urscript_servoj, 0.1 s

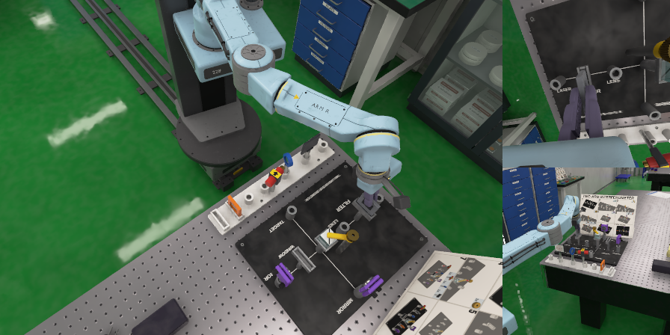R joints 12 84 92 43 114 -92 44, 821 108 123, 33 8 -94, 26 -97 1, 7. Torso joints 521. Camera 1010 -309 860, -44 22 -87, 40 92 3
servoj([0.2032, 1.4597, 1.6065, 0.7497, 1.9886, -1.6043, 0.7745])
rq_move(231)
set_torso([0.521])

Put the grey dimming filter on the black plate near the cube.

servoj([0.2073, 1.4695, 1.6003, 0.7596, 1.9794, -1.5893, 0.7753])
rq_move(255)
